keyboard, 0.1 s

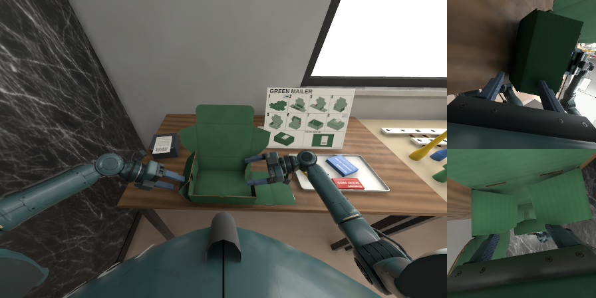R 100 478 355, -94 34 4, -3 5 -100, 94. L -176 474 299, 72 68 14, 69 -72 -3, 68. Base. Head 0 45. Camera 564, 0 71 71, 100 0 0

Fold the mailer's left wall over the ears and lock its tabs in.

L> d7 f1 e1 z2
